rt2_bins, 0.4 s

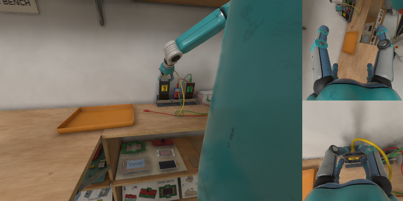R 414 -688 209, 48 -67 -57, -81 -8 -59, 41, tips 0 -13 121, 15 0 123, 0 41 123, -41 0 123. L 343 41 443, 6 -83 -55, -100 -2 -9, 126, tips 0 73 123, 73 0 123, 0 -73 123, -73 0 123. Base. Head -57 20. Camera 127 -78 281, 51 -79 -34, -84 -54 0

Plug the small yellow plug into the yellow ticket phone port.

0 125 128 122 129 129 132 203 128 128 128 128 128 128 128 128 128 128 128 128 128 128 128 128 128 128 0 128 128 128 128 128 128 128 128 128 128 128 128 128 128 128 128 128
